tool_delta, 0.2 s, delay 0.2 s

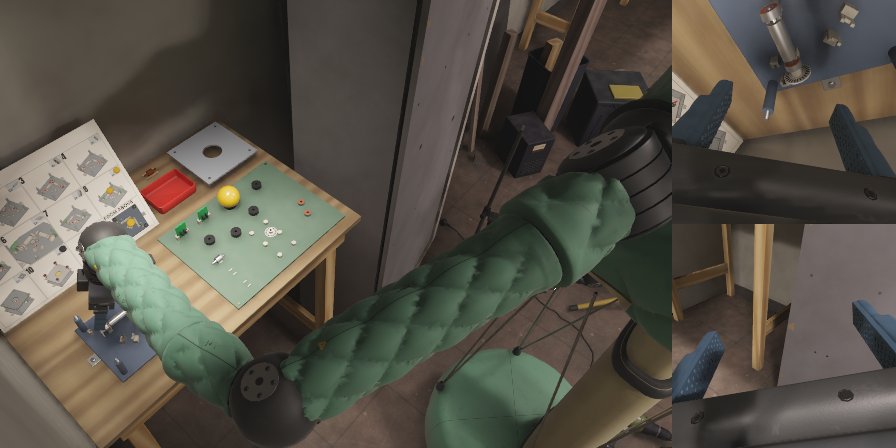R 548 1290 892, -97 14 17, 11 -34 93, 110. L -466 1020 589, -31 95 -7, 24 1 -97, 84. Base. Camera 1983, 2 78 63, 100 -3 0

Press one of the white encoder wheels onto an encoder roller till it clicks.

R500500500 L503496502503517551499 B500500500
